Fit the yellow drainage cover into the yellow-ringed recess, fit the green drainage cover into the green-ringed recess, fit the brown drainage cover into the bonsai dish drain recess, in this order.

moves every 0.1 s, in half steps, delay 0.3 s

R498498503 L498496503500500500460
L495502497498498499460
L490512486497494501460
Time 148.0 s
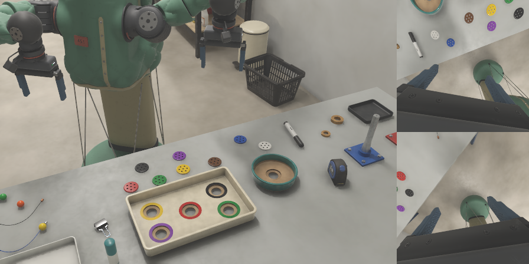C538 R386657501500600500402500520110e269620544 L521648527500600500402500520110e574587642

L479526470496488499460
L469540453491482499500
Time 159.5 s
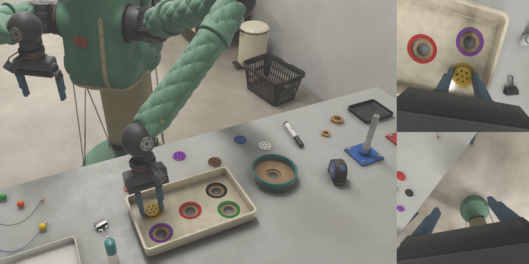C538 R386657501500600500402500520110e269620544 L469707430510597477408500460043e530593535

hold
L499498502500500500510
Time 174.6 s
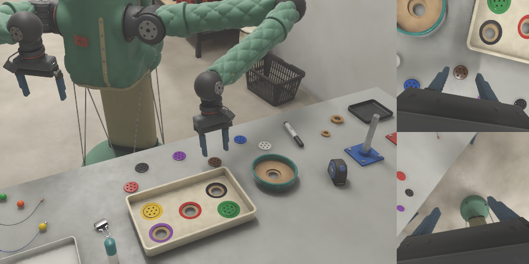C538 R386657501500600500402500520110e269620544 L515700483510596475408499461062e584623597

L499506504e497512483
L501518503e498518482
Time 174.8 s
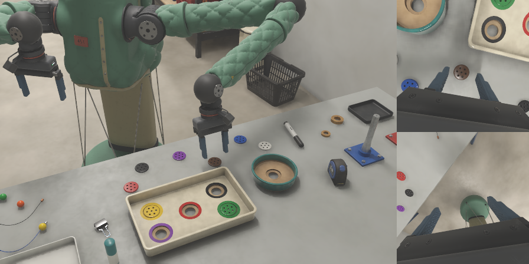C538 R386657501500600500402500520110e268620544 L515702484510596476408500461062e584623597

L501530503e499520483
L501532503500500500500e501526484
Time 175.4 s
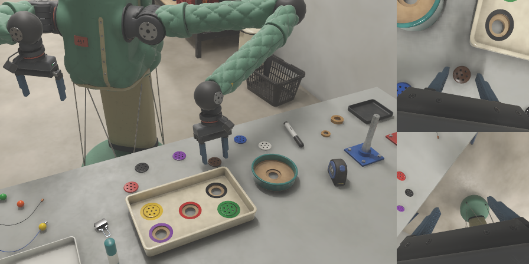C538 R386657501500600500402500520110e269620544 L515709484510597476408500461062e584625595

hold
L499496504500500500477
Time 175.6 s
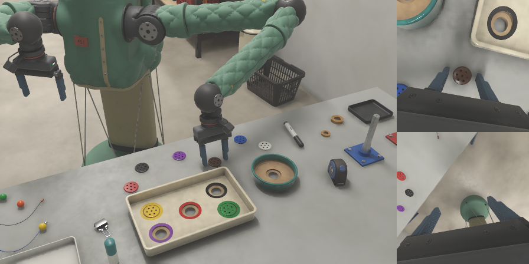C538 R386657501500600500402500520110e269620544 L515710484510597476408500461062e584626595

hold
hold
hold
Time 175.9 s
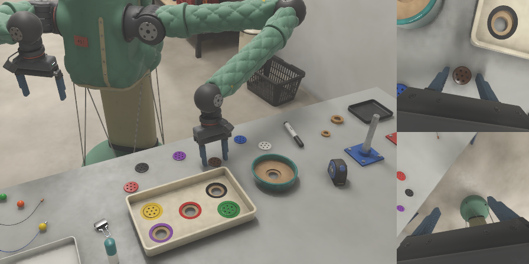C538 R386657501500600500402500520110e269620544 L515710484510597476408500461062e584626595

hold
hold
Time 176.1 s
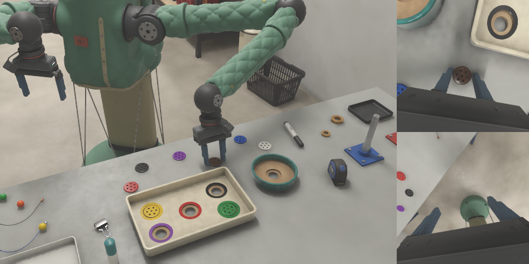C538 R386657501500600500402500520110e269620544 L515710484510597476408500461044e584627595

L501480503
L503462502
L510434499
L522420495
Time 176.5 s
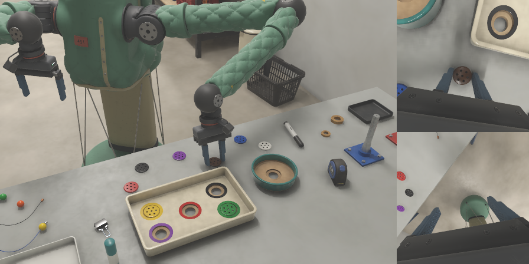C538 R386657501500600500402500520110e269620544 L515710484510597476408500461043e584627595

L551422484
L577444474
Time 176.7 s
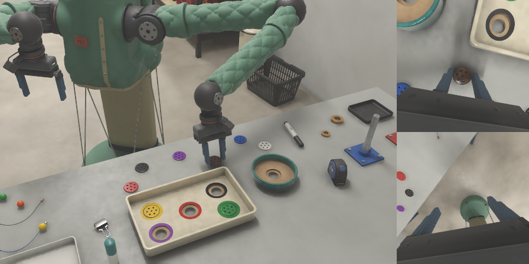C538 R386657501500600500402500520110e269620544 L516707484510597476408500461043e584625596

L594470466
L601486463
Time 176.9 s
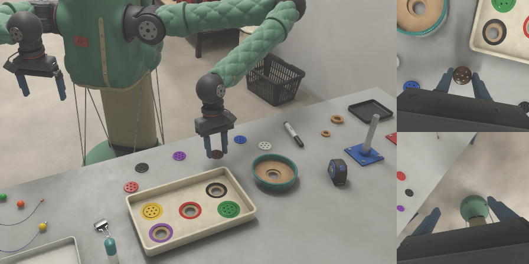C538 R386657501500600500402500520110e269620544 L518700483510597476408500461043e584621598

L603496463
L600496465e502518489
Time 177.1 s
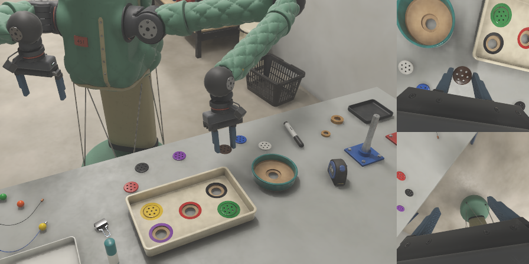C538 R386657501500600500402500520110e269620544 L525694480510597476408500461043e584619600

L596500467
L585506469
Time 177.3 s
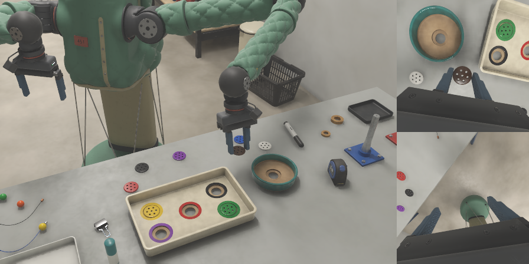C538 R386657501500600500402500520110e269620544 L535692475509597476408499461043e584619602

L559512479
L535516490
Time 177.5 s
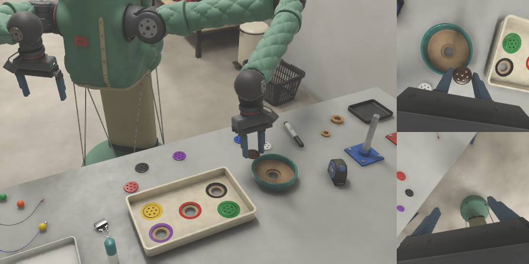C538 R386657501500600500402500520110e269620544 L546693471509597477408499461043e584619602

L514508497
hold
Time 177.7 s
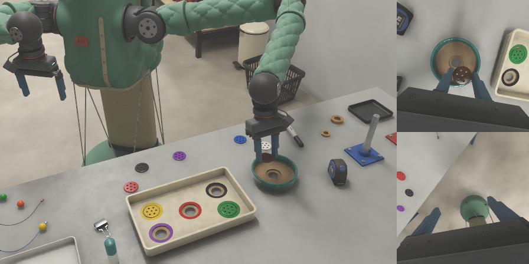C538 R386657501500600500402500520110e268620544 L555693468510597477408500461043e585621602

L498494503
hold
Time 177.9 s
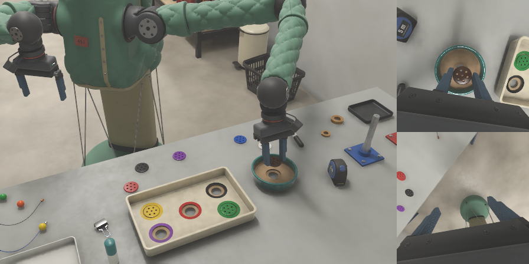C538 R386657501500600500402500520110e268620544 L559696466510597477408500461043e585622601

L499498504
L499510504
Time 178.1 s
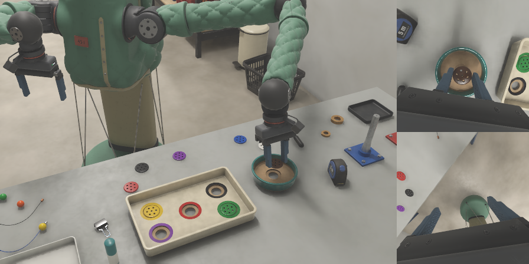C538 R386657501500600500402500520110e268620544 L560696466510597476408500461043e585623601

L497522505
L497536505
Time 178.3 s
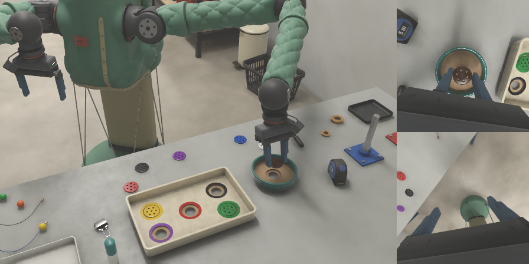C538 R386657501500600500402500520110e268620544 L560696466510597476408500461043e585623601

L498542503
L499534504
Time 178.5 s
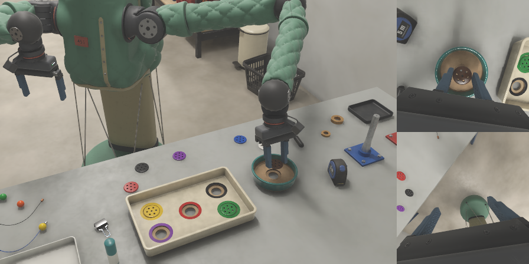C538 R386657501500600500402500520110e268620544 L560698466510597476408500461043e585623601

L499520504
L498506503
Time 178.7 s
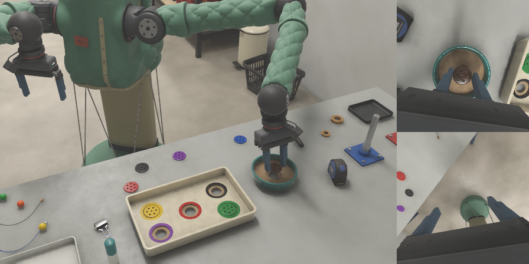C538 R386657501500600500402500520110e268620544 L560702466510597476408500460043e585624600

L497504505
hold
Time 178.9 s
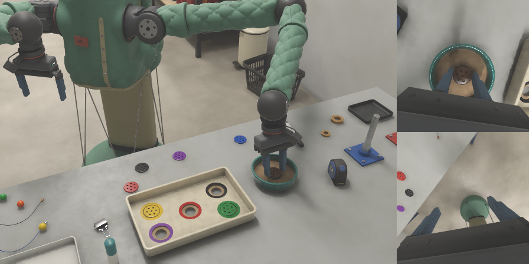C538 R386657501500600500402500520110e268620544 L560706466510597476408500460043e586626600

hold
hold
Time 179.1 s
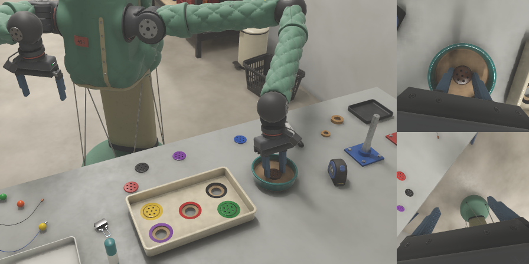C538 R386657501500600500402500520110e268620544 L560707466510597476408500461043e586627600

L499496502500500500510
L499496502500500500508
hold
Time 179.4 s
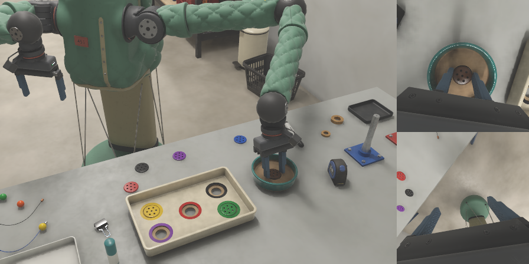C538 R386657501500600500402500520110e268620544 L560707466510597476408500461043e586627600

hold
L499494504
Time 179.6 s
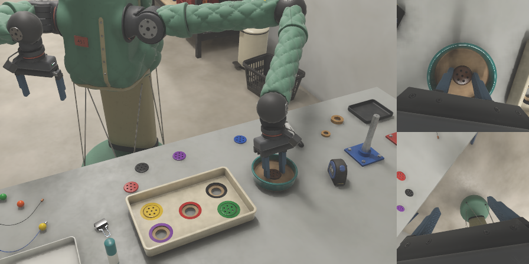C538 R386657501500600500402500520110e268620544 L560707466510597477408500460043e586627599

L499488504
L498484503500500500468
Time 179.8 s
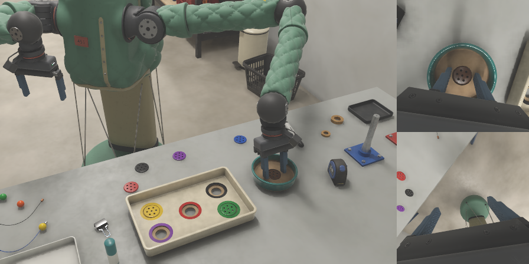C538 R386657501500600500402500520110e268620544 L560707466510597477408500460051e586627599

L498484503e500516488
Le500518488
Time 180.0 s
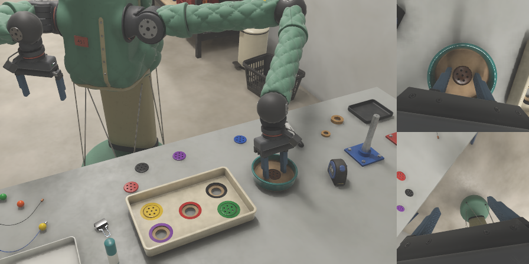C538 R386657501500600500402500520110e268620544 L560707466510597477408500460051e586627599

hold
L497502505
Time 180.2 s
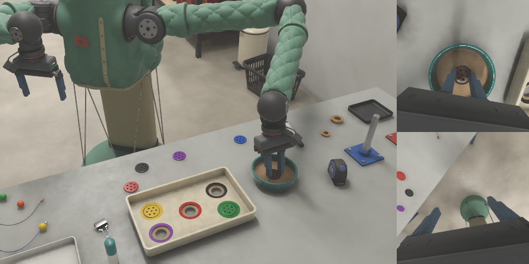C538 R386657501500600500402500520110e268620544 L560706466510597477408500460020e586627600

L498504503
L498508503
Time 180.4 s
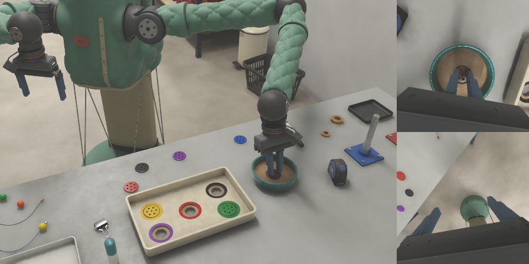C538 R386657501500600500402500520110e268620544 L560705466510597477408500460019e585625599

L499506504
L499504504
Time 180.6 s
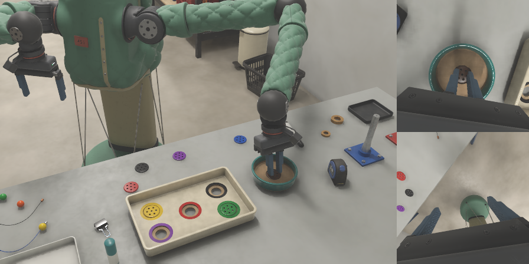C538 R386657501500600500402500520110e268620544 L560706466510597477408500460019e585626599

hold
hold
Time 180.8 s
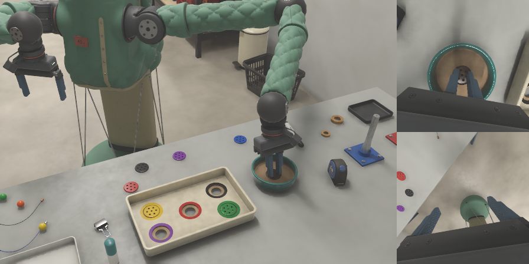C538 R386657501500600500402500520110e268620544 L560707466510597477408500460019e585626599

hold
L498486503
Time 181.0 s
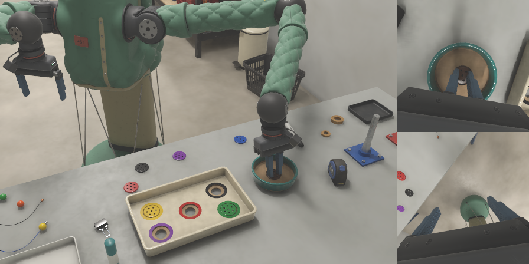C538 R386657501500600500402500520110e268620544 L560707466510597477408500460019e585626599

L498468503
L498438503
L497414508498500499540
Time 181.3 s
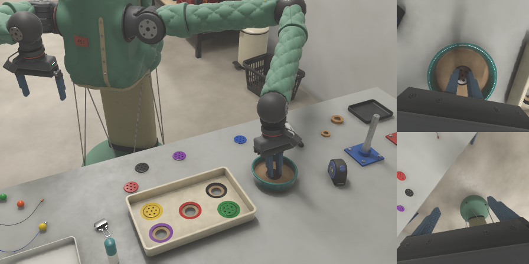C538 R386657501500600500402500520110e269620544 L560707466510597477408500460019e585627599

L491402518498500499540
L486402532500500500540
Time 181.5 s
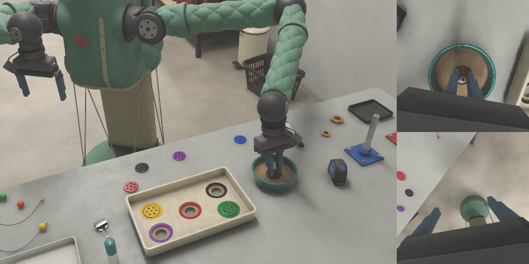C538 R386658501500600500402500520110e269620544 L560705466510597477408500460019e585626599

L478408552500500500540
L472422565500500500540
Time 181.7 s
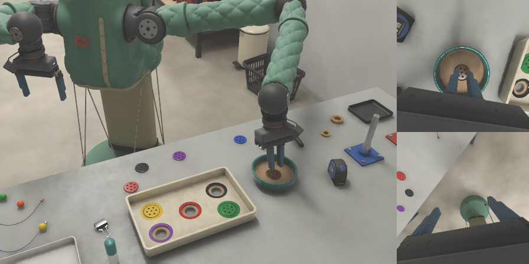C538 R386657501500600500402500520110e268620544 L560697466510597476408500460019e585622601

L467434572500500500538e488440547
L468446570
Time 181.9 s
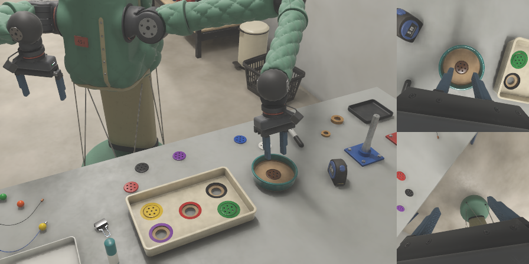C538 R386657501500600500402500520110e268620544 L559688469510597476408500460054e584617604

L475462556
L484476535
